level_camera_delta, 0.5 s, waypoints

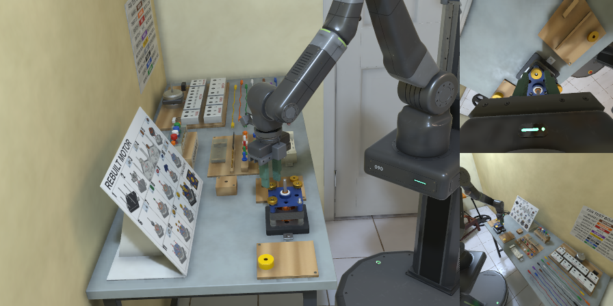R 43 713 1160, 0 100 0, 73 0 68, 32. Base. Camera 826, -4 47 88, 100 9 0

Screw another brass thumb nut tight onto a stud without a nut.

R500500500500500500480 B500500500
